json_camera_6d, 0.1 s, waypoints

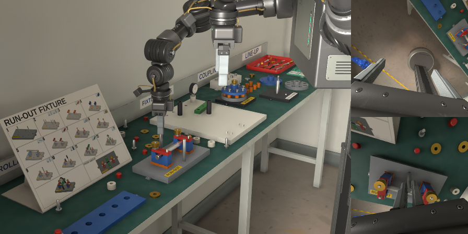R -52 45 1752, 0 93 37, 10 -36 93, 11. L 111 -106 1194, 0 93 37, 2 -37 93, 110. Base. Camera 781, 0 -93 -37
{"right": {"position": [-0.052, 0.045, 1.752], "rotation": [-0.995, -0.038, 0.088, 0.096, -0.364, 0.926], "gripper": 0.011}, "left": {"position": [0.111, -0.106, 1.194], "rotation": [-1.000, -0.006, 0.020, 0.021, -0.366, 0.930], "gripper": 0.110}, "base": [0.000, 0.000, 0.000]}

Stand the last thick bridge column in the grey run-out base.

{"right": {"position": [-0.052, 0.049, 1.753], "rotation": [-0.997, -0.029, 0.077, 0.082, -0.365, 0.927], "gripper": 0.000}, "left": {"position": [0.110, -0.106, 1.194], "rotation": [-1.000, -0.007, 0.021, 0.022, -0.366, 0.930], "gripper": 0.110}, "base": [0.000, 0.000, -0.001]}
